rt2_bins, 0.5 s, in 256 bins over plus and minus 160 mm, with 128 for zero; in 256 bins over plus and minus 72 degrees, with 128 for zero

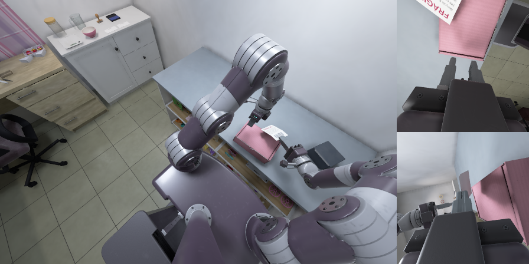R 491 -73 151, 52 81 -26, -8 -26 -96, 0. L 456 96 169, 0 0 -100, -100 -5 0, 30. Base. Camera -13 43 787, 32 32 -89, 70 -71 0

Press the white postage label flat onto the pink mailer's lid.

0 109 158 104 125 133 163 255 131 96 71 128 128 128 175 128 128 128
